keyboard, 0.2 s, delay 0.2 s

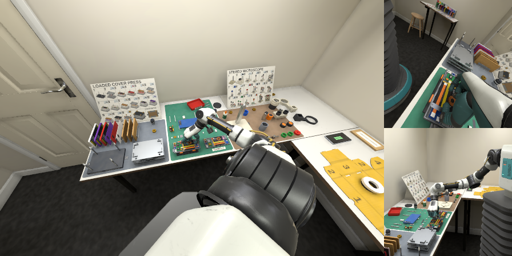R -3 675 447, 3 99 -17, -98 -1 -21, 17, tips 17 24 107, 17 69 108, 6 43 74, -10 40 67, -22 39 60. Base. Head -47 49. Camera 1504, 0 76 65, 100 0 0

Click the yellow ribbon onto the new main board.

> a3 f1
